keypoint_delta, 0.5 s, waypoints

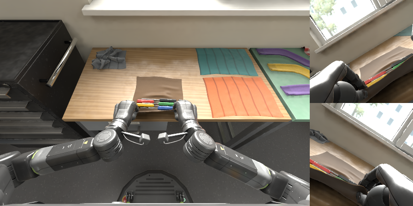R 90 511 305, -14 85 50, 4 -50 86, 0, tips 14 45 122, 21 57 125, 4 57 124, -13 62 121, -28 55 109. L -82 512 305, 18 86 48, -3 49 -87, 0, tips 14 -43 125, 21 -53 126, 3 -48 126, -13 -47 122, -27 -49 110. Base. Head 0 52. Camera 1338, 0 83 56, 100 0 0

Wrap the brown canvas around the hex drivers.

R500496507500504491500505492t502504499i500494498m500499500l500500500 L501497508497503492497504492t501486495i499512496m501505497r500499500l500500500 B500500500 E499500
